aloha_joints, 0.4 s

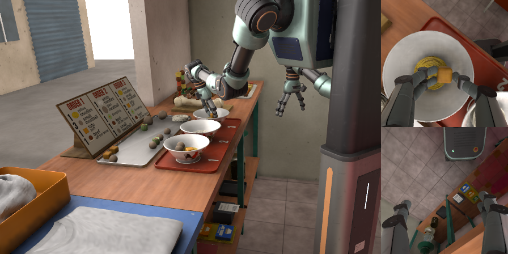R joints -2 -4 117 -4 -114 -92, 389 -223 917, 0 0 -100, 0 100 0, 126, tips 0 -75 146, 12 74 147, -12 74 147. L joints 33 -8 66 14 -101 -2, 571 94 918, -6 -34 -94, -99 16 1, 26, tips 0 22 145, 12 -21 147, -12 -21 146. Torso joints 821. Base. Camera -708 861 1380, 84 -42 -33, -47 -88 -5
[0.568, -0.135, 1.157, 0.240, -1.757, -0.043, 0.21, 0.000, 0.022, 0.145, 0.012, -0.021, 0.147, -0.012, -0.021, 0.146, -0.041, -0.070, 2.038, -0.076, -1.995, -1.605, 1.00, 0.000, -0.075, 0.146, 0.012, 0.074, 0.147, -0.012, 0.074, 0.147, 0.821, 0.000, 0.000, 0.000]

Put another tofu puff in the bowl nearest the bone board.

[0.564, -0.134, 1.122, 0.237, -1.716, -0.052, 0.26, 0.000, 0.026, 0.146, 0.012, -0.025, 0.147, -0.012, -0.025, 0.147, -0.041, -0.070, 2.037, -0.076, -1.995, -1.605, 1.00, 0.000, -0.075, 0.146, 0.012, 0.074, 0.147, -0.012, 0.074, 0.147, 0.821, 0.000, 0.000, 0.000]
